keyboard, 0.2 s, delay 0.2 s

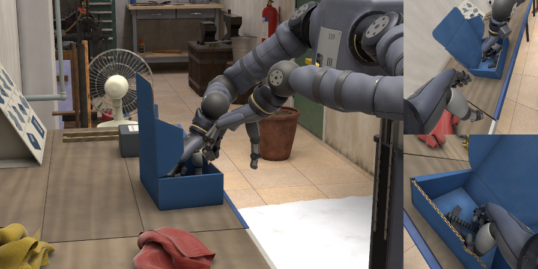R -45 544 1613, 0 100 0, -83 0 -56, 18, tips 17 24 106, 17 70 107, 7 43 73, -10 40 63, -21 39 58. L 69 405 1400, -8 100 4, 87 9 -49, 79, tips 15 0 124, 21 -94 125, 4 -94 126, -13 -95 122, -27 -94 107. Base. Camera 1372, 0 24 97, 100 0 0

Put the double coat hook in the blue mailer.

R> r33 ring 0 0 1
